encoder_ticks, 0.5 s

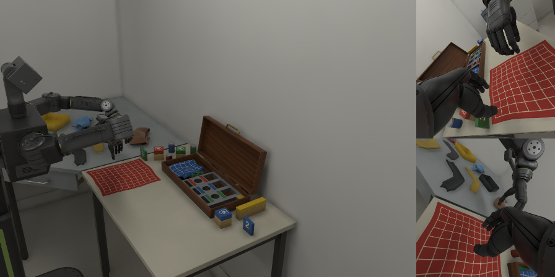R joints 106 21 -120 111 65 -27 43, 448 67 139, 3 6 -100, 42 90 7, 40, tips 12 13 104, 18 66 105, 3 65 105, -11 66 102, -23 68 92. L joints 77 56 -83 92 111 -52 -45, 546 189 144, 4 -10 -99, -34 93 -10, 39, tips 12 -13 105, 18 -65 105, 3 -65 105, -11 -66 102, -24 -68 92. Torso joints 714. Base. Camera -118 -1636 1048, 50 76 -42, 84 -54 2
3250,2283,688,3313,2791,1742,2542,40,12,13,104,18,66,105,3,65,105,-11,66,102,-23,68,92,2922,2680,1107,3092,3310,1452,1539,39,12,-13,105,18,-65,105,3,-65,105,-11,-66,102,-24,-68,92,714,0,0,2048

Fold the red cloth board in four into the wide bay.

3206,2314,716,3336,2681,1665,2664,46,12,9,104,18,69,105,3,69,105,-11,69,102,-23,72,92,2926,2708,1072,3164,3209,1528,1707,45,12,-10,105,18,-68,105,3,-68,105,-11,-69,102,-23,-71,92,714,0,0,2048
